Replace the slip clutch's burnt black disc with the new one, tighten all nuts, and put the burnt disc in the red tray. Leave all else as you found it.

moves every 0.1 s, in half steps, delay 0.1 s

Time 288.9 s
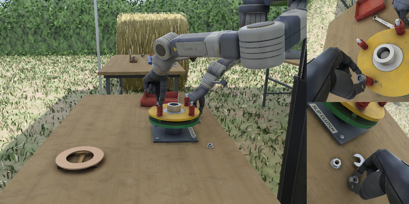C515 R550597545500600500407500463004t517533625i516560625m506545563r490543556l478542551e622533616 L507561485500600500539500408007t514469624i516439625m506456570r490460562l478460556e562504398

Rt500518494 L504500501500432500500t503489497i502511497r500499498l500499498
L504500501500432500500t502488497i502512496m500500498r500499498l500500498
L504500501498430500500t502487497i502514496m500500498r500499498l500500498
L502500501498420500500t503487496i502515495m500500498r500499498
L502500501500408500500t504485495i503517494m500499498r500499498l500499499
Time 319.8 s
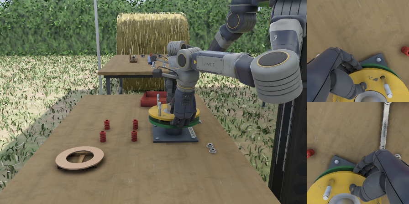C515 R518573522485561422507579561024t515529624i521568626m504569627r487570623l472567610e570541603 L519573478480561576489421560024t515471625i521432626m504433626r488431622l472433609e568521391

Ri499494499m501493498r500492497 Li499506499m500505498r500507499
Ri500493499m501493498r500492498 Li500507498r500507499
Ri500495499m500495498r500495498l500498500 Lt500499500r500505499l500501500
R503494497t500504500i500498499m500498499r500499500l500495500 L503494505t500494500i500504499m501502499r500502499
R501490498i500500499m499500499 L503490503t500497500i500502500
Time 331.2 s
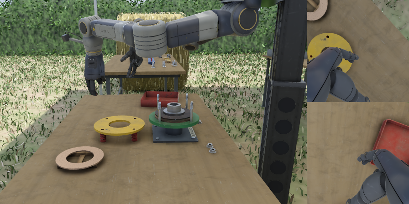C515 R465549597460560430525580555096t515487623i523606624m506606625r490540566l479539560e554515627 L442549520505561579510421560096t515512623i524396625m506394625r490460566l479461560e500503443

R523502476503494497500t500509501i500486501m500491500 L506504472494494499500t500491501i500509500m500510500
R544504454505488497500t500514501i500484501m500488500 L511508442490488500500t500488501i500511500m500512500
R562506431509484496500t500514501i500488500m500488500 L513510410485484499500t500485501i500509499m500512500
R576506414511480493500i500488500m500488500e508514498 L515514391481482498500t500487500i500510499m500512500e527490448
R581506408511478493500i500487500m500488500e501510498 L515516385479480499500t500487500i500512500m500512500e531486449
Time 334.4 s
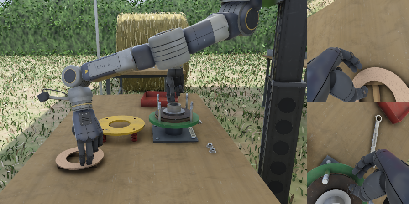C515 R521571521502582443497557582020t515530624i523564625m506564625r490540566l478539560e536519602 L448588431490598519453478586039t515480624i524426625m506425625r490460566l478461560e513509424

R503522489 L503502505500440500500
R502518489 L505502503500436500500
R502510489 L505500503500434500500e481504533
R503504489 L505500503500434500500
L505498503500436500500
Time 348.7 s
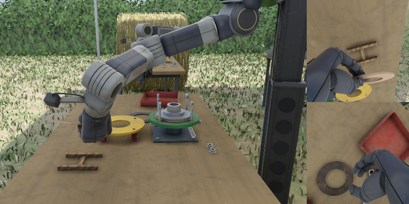C515 R487559570503577436498564577024t515528624i524567626m507567625r490540566l478539560e550508626 L452561425456521587490402519000t513459624i522448626m506443624r490457556l478458551e499514458

R472480556490524502500 L484498502500472502500
R462472579486532503500 L479498505500466500500
R455468593483538506500 L479496505500468500500t508474487
R452466598483540508500e518490516 L488496503500480500500
R454466591485540508500e511486512
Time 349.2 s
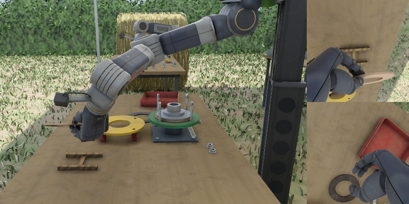C515 R476552589482568429515573567024t515528624i524567626m507567625r490540566l478539560e555508630 L446561425435521573486402516000t513459624i522448626m506443624r490457556l478458551e498514465

R463470575487534507500e506490507
R472478556491526506500
R485488532495514503500
hold
hold
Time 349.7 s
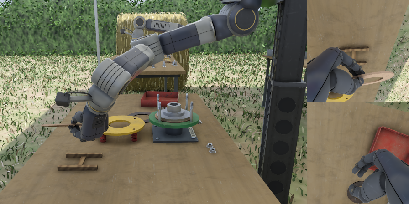C515 R467546604462561430526580555024t515528624i524567626m507567625r490540566l478539560e557505632 L446561424434521573486402516000t513459623i523448626m506443624r490457556l478458551e498514466

hold
hold
hold
Le508522498
Le518546498
Le523556494
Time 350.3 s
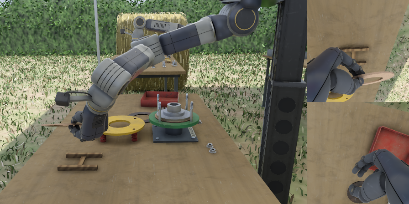C515 R467546604462561430526579555024t515528624i524567626m507567625r490540566l478539560e557505632 L446561424435521573486402516000t513459623i523448626m506443624r490457556l478458551e498516466

Le525554492
Lt509474487i497515493e528552487
Le529548485
Le531546482
Lt509475488i499517492m499509496e532542478
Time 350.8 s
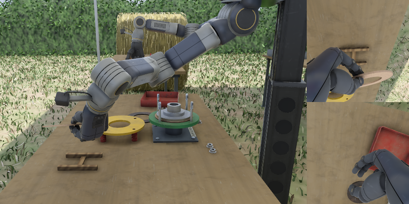C515 R467546604462561430526579555024t515528624i524567626m507567625r490540566l478539560e557505632 L446561425435522573486402516000t514459623i520446626m506444623r490457556l478458551e506530464

Le533538475
Li501519492e533536474
Lt507474488m500506498e535532473
L502498500e534528471
Lt504474487i496515493m499508496e534524469
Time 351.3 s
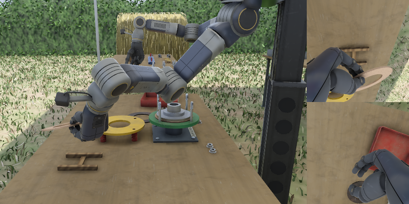C515 R467546604462561430526579555024t515528624i524567626m507567625r490540566l478539560e557505632 L446561425435522573486402516000t517459624i524447626m506445624r490457556l478458551e515541457

Le534522469
Le533518467
Le533516467
Le524510473
hold
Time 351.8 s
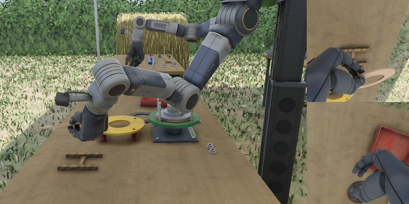C515 R467546604462561430526579555024t515528624i524567626m507567625r490540566l478539560e557505632 L446561425435521573486402516000t517459624i524447626m505444624r490457556l478458551e525547448

hold
hold
B499500502
Lt503474488m500508496 B495503512
B488506529
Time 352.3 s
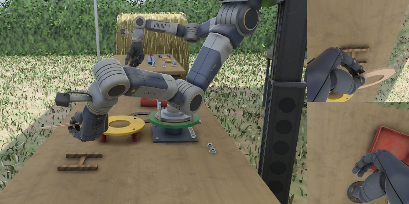C515 R467546604462561430526579555024t515528624i524567626m507567625r490540566l478539560e557505632 L446561424434521572486402516000t517459624i524447626m505444624r490457556l478458551e526547447

B481509546
L508500492502500501500 B476511557
B473513562
B474512562
B477510555
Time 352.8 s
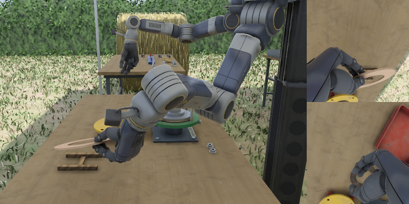C515 R463546571475561424515579559024t515528624i524567626m507567625r490540566l478539560e546505615 L474561390423521560484402513000t516459624i524447626m506444624r490457556l478458551e549547427

R498502507 B482508544
B489506528
hold
hold
hold
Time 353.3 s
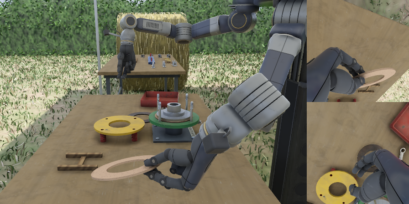C515 R464546544486561422507579561024t515528624i524567626m507567625r490540566l478539560e539505599 L500561367415520549482402510000t516459624i524447626m506444624r490457556l478458551e569547414

hold
R508496500500500502500 L508496498t502474488
hold
R504498499
hold
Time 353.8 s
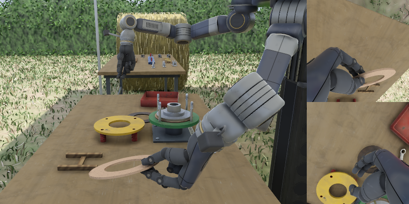C515 R463546545485561422507579561024t515528624i524567626m507567625r490540566l478539560e540505600 L499561368415521549482402510000t516459624i524447626m506444624r490457556l478458551e568547414

hold
hold
L510486533
L516476566
L520468590
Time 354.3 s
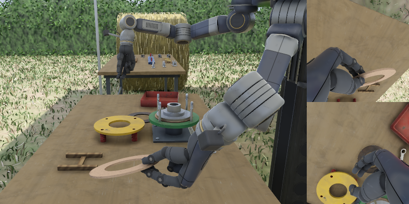C515 R463546545486561422507579561024t515528624i524567626m507567625r490540566l478539560e540505600 L500560371415521549482402510000t516459624i524447626m506444624r490457556l478458551e569549416

L521462604
L523464610500504500500
L522468608500508500500e540528536
L522472608502516501500e560526510
L523480610502526501500e563520495
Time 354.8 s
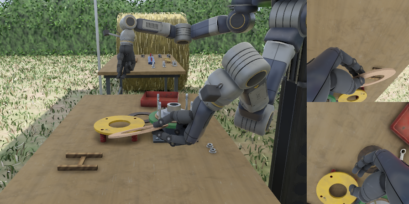C515 R463546545486561422507579560024t515528624i524567626m507567625r490540566l478539560e540505600 L505551398416522550482402512000t516459624i524447626m506444624r490457556l478458551e575558431

L521486610502534501500e554512487
L519490611502540501500e543504483
L519492611500542500500e531500484
L518494609500542500500e519498487
L518494609502544501500e509498487
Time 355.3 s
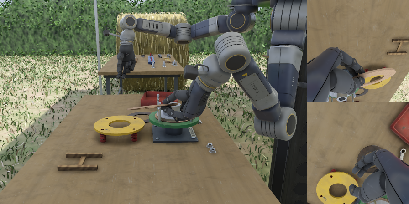C515 R463546545486561422507579560024t515528624i524567626m507567625r490540566l478539560e540505600 L511547430435521573486402516000t516459624i524447626m506444624r490457556l478458551e589561428

L519494611502544501500e499496488
L519492611500542500500e494492477
L517492611500542500500e490482459
L516494609500542500500e482472445
L518494607500540500500e470464435
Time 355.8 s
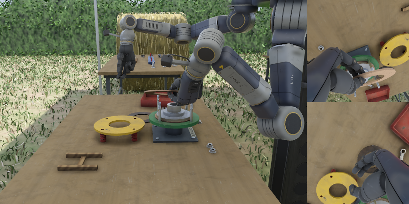C515 R463546545486561422507579560024t515528624i524567626m507567625r490540566l478539560e540505600 L517545462470521593494402520000t516459624i524447626m506444624r490457556l478458551e589559423

L516494591502534500500e461462442
L513496569502526500500t501474488e460470464
L507498537502514500500e474484486
Le491494496
L500498498500500502500
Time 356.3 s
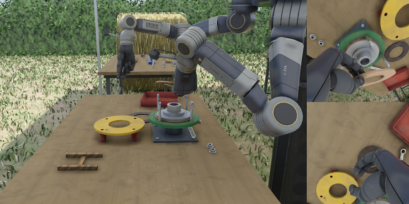C515 R463546545486561422507579560024t515528624i524567626m507567625r490540566l478539560e540506600 L522545484496521598499402521000t515459624i524447626m506444624r490457556l478458551e581551411

hold
hold
L502500500
L503514503499496494500t501477490i496513495m500507497
L504536507496492484500t501479491i497512495m500506497
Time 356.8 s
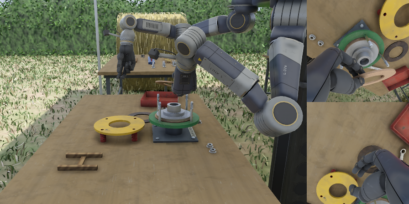C515 R463546545486561422507579560024t515528624i524567626m507567625r490540566l478539560e540506600 L522545484496521598500402521000t515459624i524447626m506444624r490457556l478458551e581551411

L504554509495490481500t501481492m500505498
L502562510496488483500t501482492i498511495
L502560510497492488500i497509496
L503554505t501483493i497508497m499505498
L502544501
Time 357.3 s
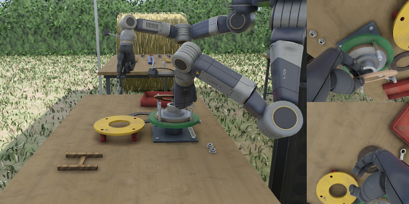C515 R463546545486561422507579560024t515528624i524567626m507567625r490540566l478539560e540506600 L522559486492525596484404524000t515460624i525448625m507443624r490457556l478458551e585556417

L502530500e514504505
L501522498502500500500
L502520493508498500500
L502520491515500501500t501484494
L502518491516500500500
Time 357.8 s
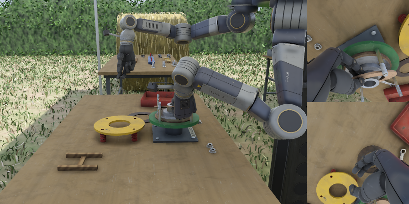C515 R463546545486561422507579560024t515528624i524567626m507567625r490540566l478539560e540505600 L522568486491522597483404521000t515460624i524447626m506443624r490457556l478458551e591559420

L502512493513500501500
L503504497
hold
hold
hold
hold
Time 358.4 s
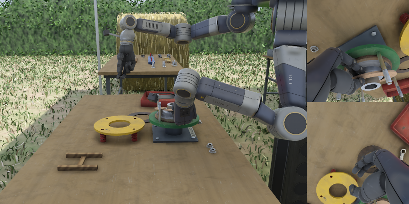C515 R463546545486561422507579560024t515528624i524567626m507567625r490540566l478539560e540505600 L522570485491514599483402512000t515460624i524447626m506443624r490457556l478458551e595560424

L503500497
hold
hold
hold
L501500498481510515500t500492497i499505498m500502499
L499502496464518529500t500499500i500501500m500501500
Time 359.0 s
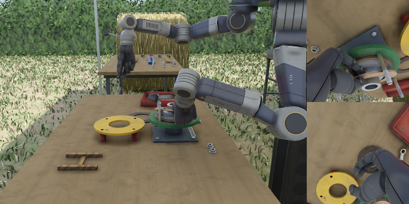C515 R463546545486561422507579560024t515528624i524567626m507567625r490540566l478539560e540505600 L522571484492516598485402514000t515460624i524447626m506443624r490457556l478458551e596560424

L499500496466512521500t500502500i500498500m500499500
L501498498475504506500t500503500i500497500m500497500
L503498497477500499500t500503500i500496500m500495500e467482473
L503498495477500499500t500507500i500489500m500493500r500501502l500501501
L502498493477500499500i499489499m500496500r500504503l501502505
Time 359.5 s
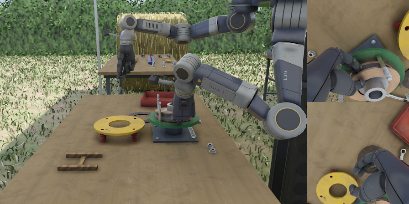C515 R463546545486561422507579560024t515528624i524567626m507567625r490540566l478539560e540505600 L522572483497542590498409542008t515464624i525442626m506439625r490457556l478458551e588557417

L503500495477500499500i499493498m500499500r500501505l500501504
L502504500473500498500i499499499r500501503l500501503
L503508503467500498500i500503500m500501500r500499505l501501504
L501510504465500498500t500501500l501501504
L501510504465500498500
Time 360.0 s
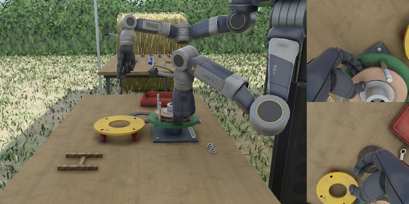C515 R463546545486561422507579560024t515528624i524567626m507567625r490540566l478539560e540505600 L522574483498565576498424565018t515469624i524435625m506438624r490459563l479461557e577552414

L502508501465500498500m500498502r500500502e440472508
L503506497469500499500l500500501e449474508
L502502489484500500500i500499501m500497502r500501501
L504494481i501497501r500501501
L505474468e497476470
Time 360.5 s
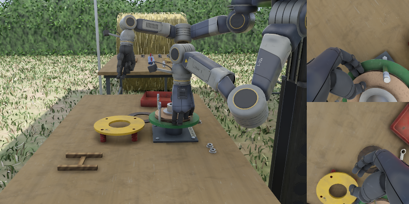C515 R463546546486561422507579560024t515528624i524567626m507567625r490540566l478539560e540506600 L522576481498582557497443582018t515470624i524437625m506437626r490459565l479461560e564546416

L505454460m500500499e487452448
L504430458506500501500e482432436
L503414460512500499500e484422434
L503420468510500500500e490422441
L503438477508500500500e495432454
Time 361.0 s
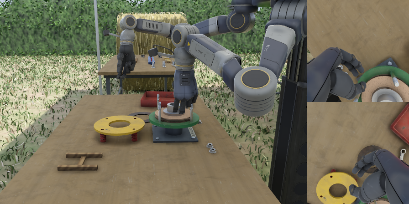C515 R463546545486561422507579560024t515528624i524567626m507567625r490540566l478539560e540506600 L522559470498579562497438579018t515470624i524437625m506437625r490460566l479461560e561532402

L503466487e500460473
hold
hold
hold
hold
hold
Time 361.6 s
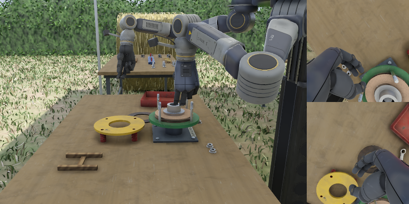C515 R463546545486561422507579560024t515528624i524567626m507567625r490540566l478539560e540505600 L522553468498577564497436577018t515470624i524437625m506437625r490460566l479461560e561523396

Lt500501501i500498501
Lt500510502i500488503m500493502r500501505l501500501
Lt500525502i499475502m500481503r499498527l501502514
Lt500534499i498465498m498466501r497473550l499490538
Lt501531497i497474497m498467499r496446548l493458546
Li498485497m498478497r498438524l492438526
Li499494498m499490498l495451503
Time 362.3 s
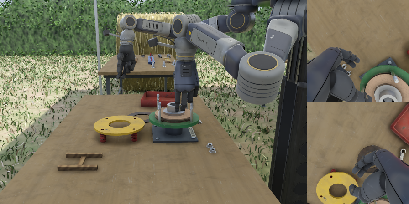C515 R463546545486561422507579560024t515528624i524567626m507567625r490540566l478539560e540505600 L522553468498577564497436577087t515504625i522401626m505404627r487434618l477449601e561523396

Lr501482498l499475493
Ll500490496
hold
Rt500499500i500501500 Ll500498499
Rt499493502i500509502m500504501r500500503
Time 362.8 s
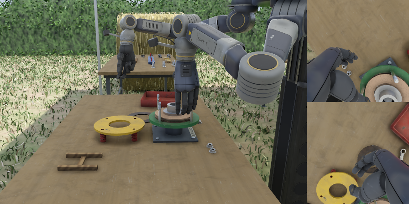C515 R463546545486561422507579560024t515528624i524567626m507567625r490540566l478539560e540505600 L522553468498577564497436577096t516512623i521395624m504394625r488393622l472396602e561523396

Rt499479502i499522502m499516502r500498518l501498510
Rt500469500i498532499m498527502r497520547l500505533
Rt501470497i497528496m498529500r496552551l496534546
Rt501480497m498521499r496565531l490562531
Rm499513498r500546507l493552509
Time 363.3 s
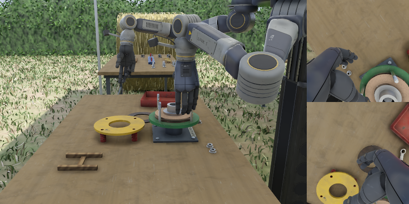C515 R463546545486561422507579560091t515494624i522602625m505597627r487574621l476558605e540505600 L522553468498577564497436577096t516512623i521395624m504394625r488393622l472396602e561523396

Ri500502500l499527495
Rr501506499l501512494
hold
R502500500t500502501i500495502m500498500r500498500l500502499 L500498500t499494501i500504501m500502500r500503500l500501501
R503514497t500510501i500485501m500489499r500489500l500493504 L480500493504498501500t499485501i500516501m500511500r500511500l500508504e498480490
